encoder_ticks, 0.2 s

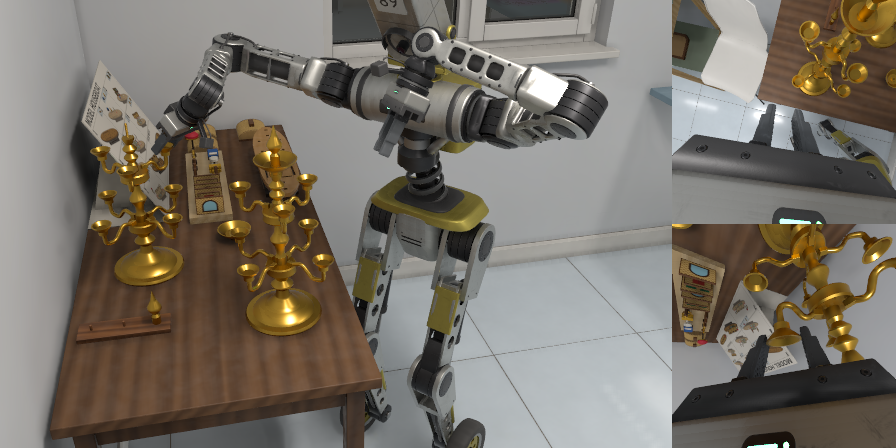R joints 128 73 -124 114 -117 108 -62, 397 -479 1092, 10 -67 -74, 99 9 5, 44. L joints 124 45 -78 129 -74 89 47, 337 97 1208, 44 -19 -88, -63 -77 -15, 24. Torso joints 440. Base. Camera 1382 758 1743, -70 -52 -50, -59 81 -1
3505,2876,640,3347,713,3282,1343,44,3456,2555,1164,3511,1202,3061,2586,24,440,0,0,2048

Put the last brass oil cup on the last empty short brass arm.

3504,2876,639,3348,712,3282,1345,84,3456,2555,1164,3510,1202,3062,2585,24,440,0,0,2048
